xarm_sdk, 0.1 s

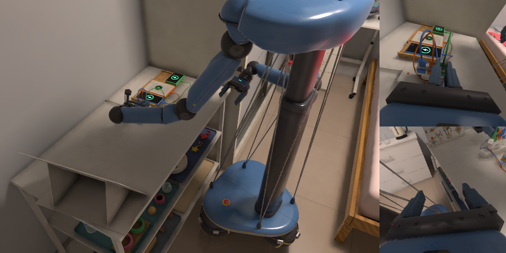R 233 -17 110, 6 91 -41, 100 -6 0, 92. L 539 293 108, 19 -91 -35, -98 -21 2, 15. Base. Camera -438 1085 1054, 48 -57 -67, -77 -64 -1
right.set_servo_cartesian([233.2, -17.4, 110.4, -179.9, -65.9, 86.4])
right.set_gripper_position(834)
left.set_servo_cartesian([539.3, 292.5, 108.3, 177.0, -69.2, -74.8])
left.set_gripper_position(132)
base.move(0.0, 0.0, 0.0)

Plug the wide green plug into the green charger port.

right.set_servo_cartesian([233.3, -17.4, 110.3, -179.9, -65.9, 86.4])
left.set_servo_cartesian([539.6, 292.6, 108.0, 176.4, -69.3, -74.3])
left.set_gripper_position(267)
base.move(-0.1, 0.0, 0.0)
